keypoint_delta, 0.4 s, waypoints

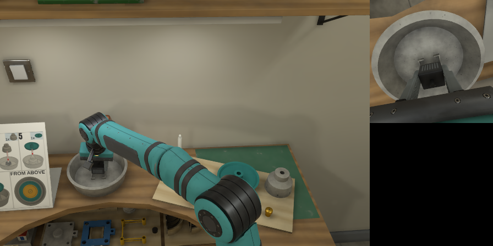R -293 971 912, -12 98 16, -99 -11 -8, 45. Camera 1034, 2 64 77, 100 -3 0

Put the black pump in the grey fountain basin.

R500507501487500499507501498
